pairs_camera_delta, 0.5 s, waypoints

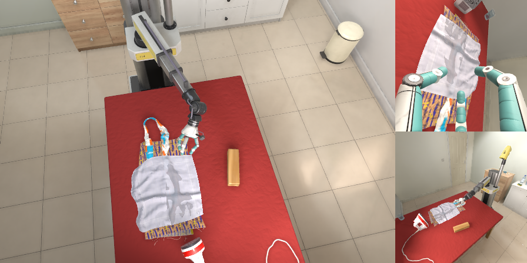R -72 104 1525, -30 92 23, -92 -21 -34, 60, tips 0 -38 147, 33 19 147, -33 19 147. Camera 1603, 1 -45 -89

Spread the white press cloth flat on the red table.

position x=-2 y=+58 z=+115 rotation rx=-1.0 ry=-0.3 rz=+0.2 grip=+1 thumb thumb_x=+0 thumb_y=+0 thumb_z=+0 index index_x=+0 index_y=+0 index_z=+0 middle middle_x=+0 middle_y=+0 middle_z=+0
